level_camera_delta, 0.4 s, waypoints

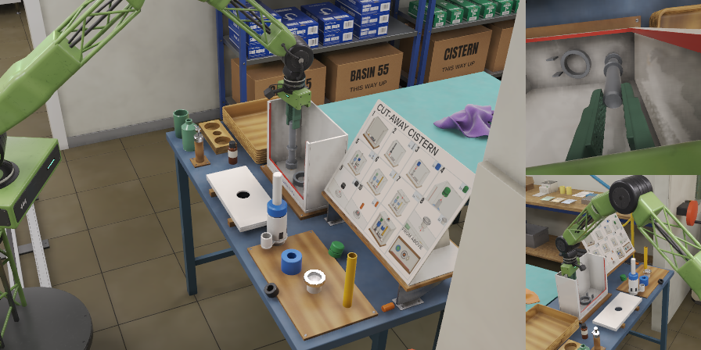R 93 955 1695, 0 100 0, -54 0 84, 21. Base. Camera 1908, 0 56 83, 100 0 0

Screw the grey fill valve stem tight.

R500499500500501500492 B500500500
